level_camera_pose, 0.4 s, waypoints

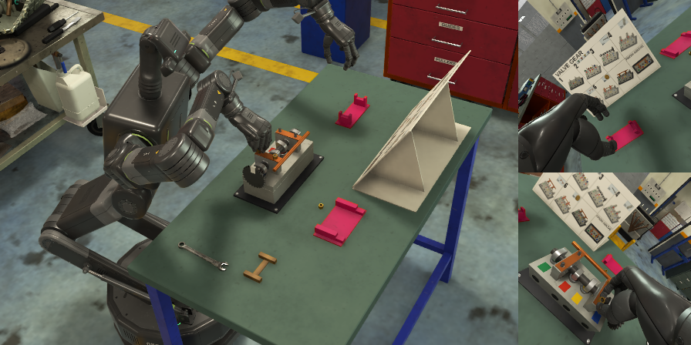R -82 1129 1363, 0 100 0, 93 0 -38, 1, tips 15 35 124, 16 58 125, 7 44 63, -10 41 57, -22 41 51. L 165 1057 1664, 0 100 0, -82 0 58, 46, tips 14 -16 125, 24 -76 125, 6 -77 125, -10 -40 66, -21 -39 59. Camera 2119, -5 67 74, 100 7 0
R480782591500600500593500462001t500500500i500500500m500500500r500500500l500500500 L541764666500600500418500558046t500500500i500500500m500500500r500500500l500500500

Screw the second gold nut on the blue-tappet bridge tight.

R480782591500600500525500403000t501512496i501491497m500501499r499502499l500501499 Lt500500499r500500499
